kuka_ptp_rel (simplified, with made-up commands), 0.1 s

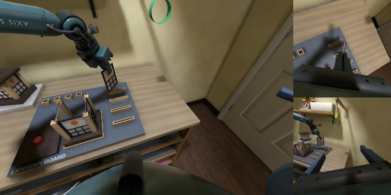R joints -25 35 83 144 -64 69 -35, 278 -347 346, 87 49 -7, 48 -81 33, 110. L joints 126 30 -126 92 -70 50 30, 570 118 216, 38 -21 -90, -40 -91 4, 3. Torso joints 325. Base. Camera 111 -8 477, 72 -7 -69, -10 -100 0

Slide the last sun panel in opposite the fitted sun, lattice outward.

R: PTP_REL {A1 -0.01, A2 -0.23, A3 -0.12, A4 0.03, A5 -0.04, A6 0.03, A7 -0.22}
L: PTP_REL {A1 0.63, A2 0.31, A3 0.01, A4 1.32, A5 -2.26, A6 1.10, A7 5.81}
L: GRIP(0.0)
SET_torso({t1 1.0})
